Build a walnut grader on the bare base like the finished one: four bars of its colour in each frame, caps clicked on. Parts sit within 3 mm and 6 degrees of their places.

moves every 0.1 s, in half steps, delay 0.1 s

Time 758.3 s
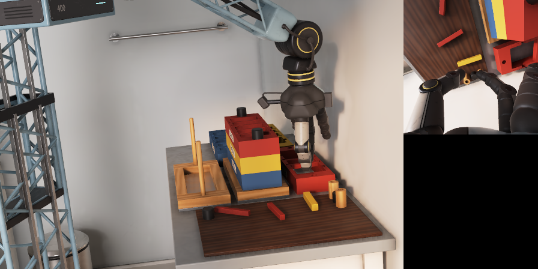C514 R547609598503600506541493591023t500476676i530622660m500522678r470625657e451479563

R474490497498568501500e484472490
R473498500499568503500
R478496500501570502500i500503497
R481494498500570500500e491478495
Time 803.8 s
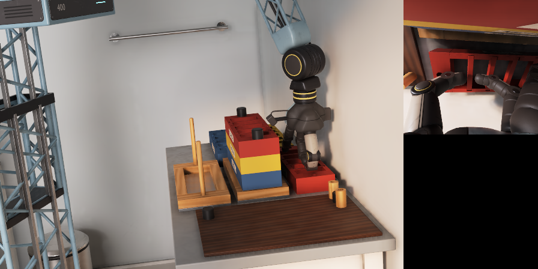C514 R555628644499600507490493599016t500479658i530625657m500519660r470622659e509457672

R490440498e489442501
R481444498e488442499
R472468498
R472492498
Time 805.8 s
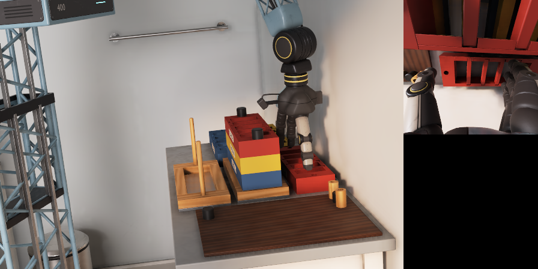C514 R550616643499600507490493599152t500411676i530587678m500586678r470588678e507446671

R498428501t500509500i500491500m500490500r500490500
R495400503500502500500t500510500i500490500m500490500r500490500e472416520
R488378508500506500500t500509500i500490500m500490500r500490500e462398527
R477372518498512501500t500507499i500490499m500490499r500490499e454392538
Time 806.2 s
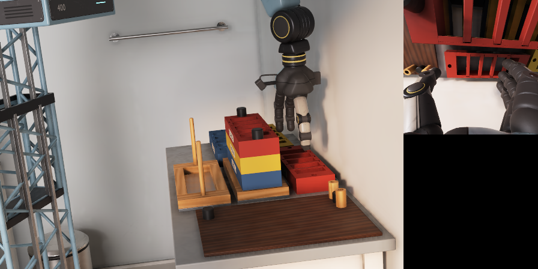C514 R549599644500600507491493599127t500422677i530575679m500572678r470575679e501430675

R457384539499522503500t500506499i500490499m500491499r500490499e449394550
R434412561501536502500t500506500i500496500m500496500r500496500e446406558
R415460582501548502500t500508500i500496500m500498500r500496500e456434560
R408502594501554502500t500498500m500498500e468460553
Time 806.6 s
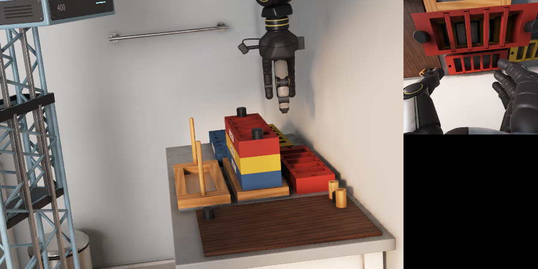C514 R537581654502600507514493599112t500429676i530566678m500565678r470566678e491411684

R411526604501558502500t500498500i500496500r500496500e479480548
R417530608503558501500t500500499i500499500m500499500r500499500e483486546
R425530615502560499500t500506499e486492545
R432528616500558500500t500505500i500499500m500499500r500499500e489496537
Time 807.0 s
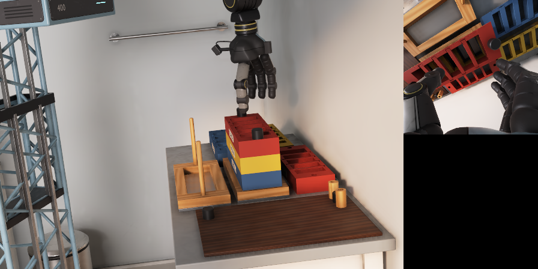C514 R521586675504600506552492585110t500430676i530563678m500563678r470563678e487408693

R446526609501552502500e494500528
R457522594503546501500t500502500i500500501m500500501r500501500e496504520
R464520591502542499500i500501500m500501500r500501500e495510540
R467522596502544499500e488514571
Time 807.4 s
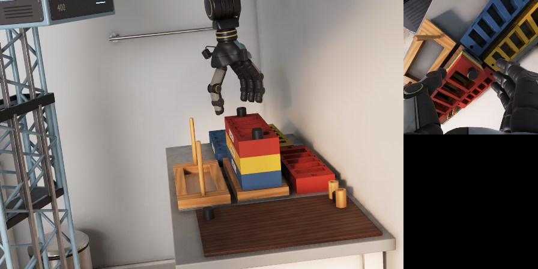C514 R511591695506600505578492562106t500434676i530564678m500563678r470563678e486408699

R470524608502546499500e480520595
R476528619500550500500e478526596
R484530626500552500500e479530588
R490550621502550499500e486552594
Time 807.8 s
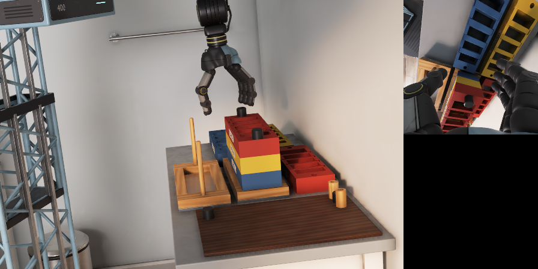C514 R506597721507600502596492528106t500434676i530564678m500564678r470564678e482413717

R493580604502542499500e490580603
R496602573501530497500e493602604
R499610543499516498500e496610591
R501594515e497596571
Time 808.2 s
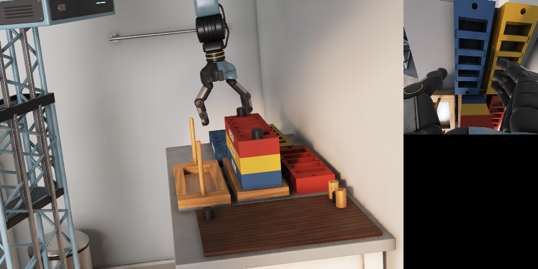C514 R505614734508600500599492510106t500434676i530564678m500564678r470564678e482431734

R500570504502502499500e496574551
R504534498e493536530
R499514498e495516516
Re496504506
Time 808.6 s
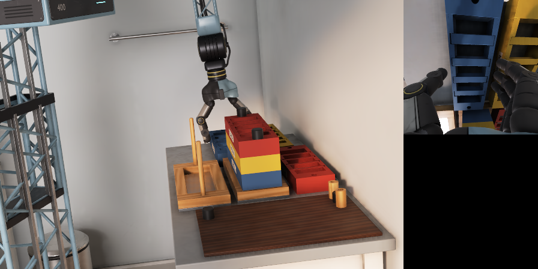C514 R505624735508600501599492509106t500434676i530564678m500564678r470564678e482441741

hold
hold
R499498498
hold
hold
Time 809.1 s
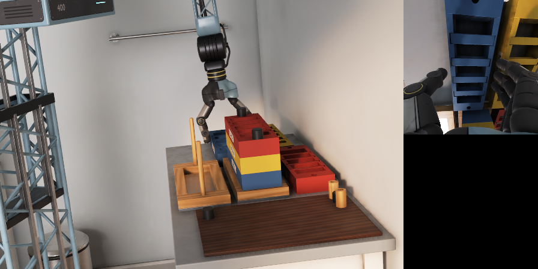C514 R505624735508600501599491509106t500434676i530564678m500564678r470564678e481441741

R500514500
R500530500499500498500
R499540498
R500536500
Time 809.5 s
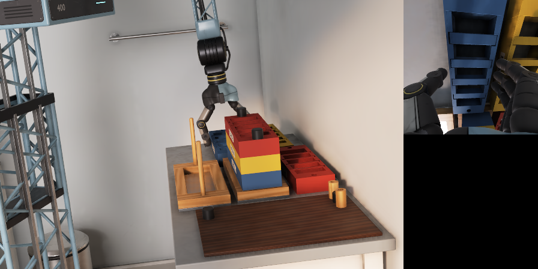C514 R505629735509600501599491509106t500434676i530564678m500564678r470564678e481446744

R499522498
R500510500
hold
Rt500502500i500498500m500497500r500498500
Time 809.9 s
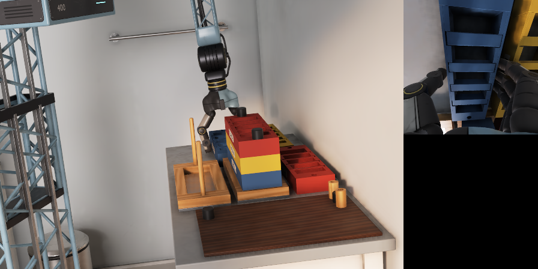C514 R505632735509600501599491509106t500434676i530564678m500564678r470564678e481449745

Rt500505500i500495500m500494500r500495500
Ri500495500r500495500
Ri500495500m500499500r500494500
Rt500502500i500495500r500500501
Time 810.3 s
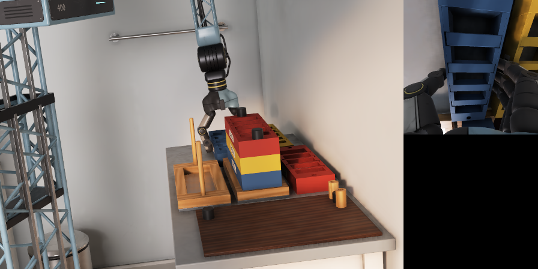C514 R505632735509600501599491509099t500438676i530559678m500560678r470559678e480449745

Ri500498500m500497500r500498500
Rt500514500i500493500m500491500r500492500
Rt500525499i500487500m500485500r500486500
Rt500528498i500485500m500485500r500485500
Rt500530497i500483499m500483499r500483499
hold
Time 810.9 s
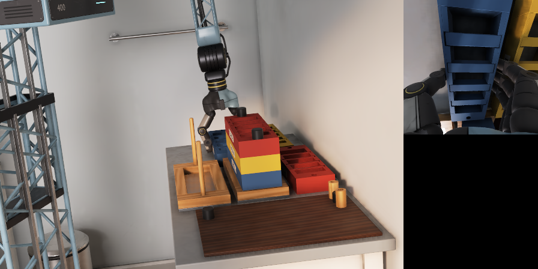C514 R505632735509600501599491509094t500440676i530557678m500557678r470557678e481449745

hold
hold
R499496498
R499490498
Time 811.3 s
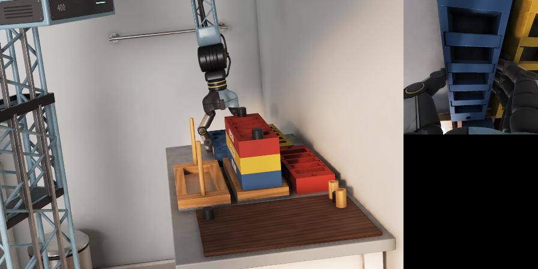C514 R505632735509600501599491509094t500440676i530557678m500557678r470557678e481449745

R500478500
R501460502
R500430500
R499400498
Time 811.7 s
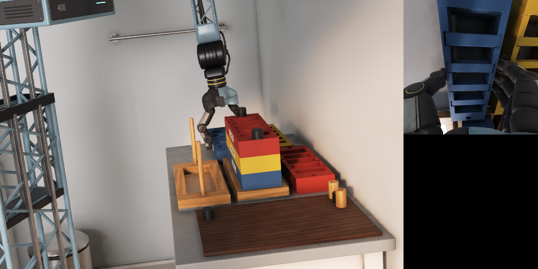C514 R505627735509600501599491509094t500440676i530557678m500557678r470557678e480442743

R501376497
R500366496
R499362494
R497362495
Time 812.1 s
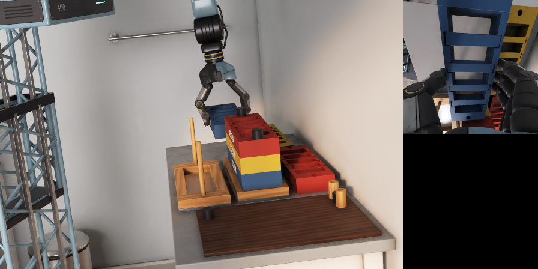C514 R505603735510600501599490509094t500440676i530557678m500557678r470557678e478417729

R497362490e489382368
R496362487e483390357
R497362479e473398355
R493366472e462408363
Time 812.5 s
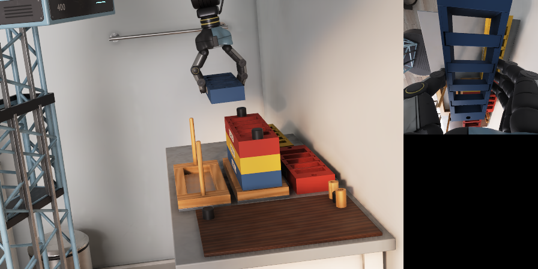C514 R504576733510600501599490509094t500440676i530557678m500557678r470557678e473394705

R487384451e455418375
R480414427e456434392
R474468401e474464428
R469516386e493492468
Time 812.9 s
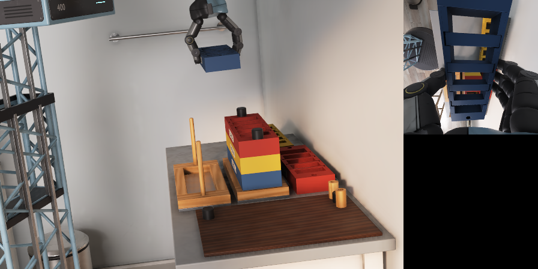C514 R501555722510600501599490509094t500440676i530557678m500557678r470557678e464380685

R466544381e506508499
R468546384e510514524
R469542386
R468540389
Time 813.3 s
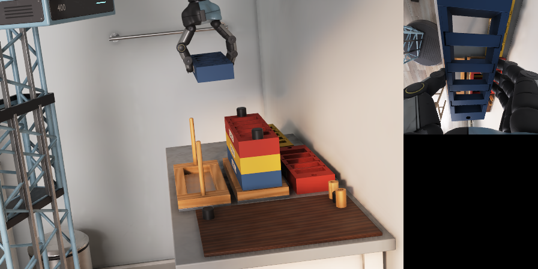C514 R495564698509600502599491509094t500440676i530557678m500557678r470557678e466382688

R470540388e527540556
R471542385e537552553
R466544381e551562531
R467546378e562570503
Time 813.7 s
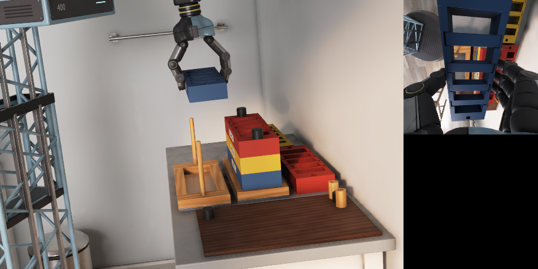C514 R489573676509600502599491509094t500440676i530557678m500557678r470557678e474392696

R469542382e561570488
R470538394e557568476
R478534424e546558480
R488532457e536550491
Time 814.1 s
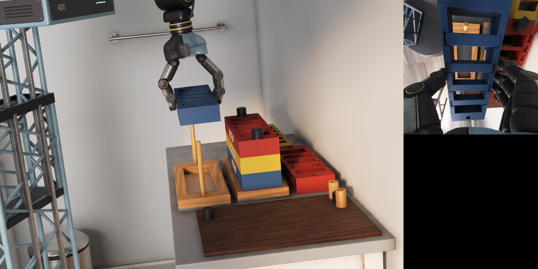C514 R484581653509600501599491509094t500440676i530557678m500557678r470557678e486405691

R496524487e520534504
R499510498e508516507
Re500502504
hold
